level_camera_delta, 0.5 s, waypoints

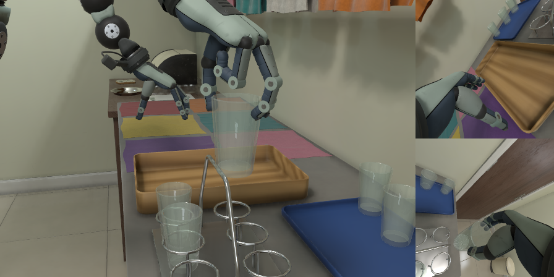R 31 89 414, 1 100 -1, 81 -1 -58, 48, tips 13 7 104, 20 68 105, 6 68 105, -8 35 48. L -100 204 839, 0 100 0, -100 0 -6, 81, tips 13 10 103, 18 -89 104, 3 -89 105, -11 -90 102. Base. Camera 342, 0 29 96, 100 0 0

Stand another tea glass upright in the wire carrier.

R450567493501530500485t501516498i499492499m500493498r500499501 L500500500
